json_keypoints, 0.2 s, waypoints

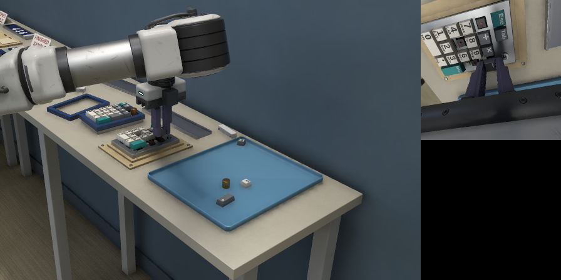R 664 235 53, 0 -1 -100, 97 22 -1, 17. Base. Camera 225 -798 593, 43 78 -45, 88 -47 3
{"arm": {"points": [664.8, 236.1, 173.0, 646.1, 231.3, 53.1, 682.4, 239.6, 52.9]}, "base": [0.0, 0.0, 0.000]}

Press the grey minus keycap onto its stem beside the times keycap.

{"arm": {"points": [664.8, 236.3, 166.2, 648.0, 231.6, 46.3, 680.5, 239.1, 46.1]}, "base": [0.1, 0.1, 0.000]}
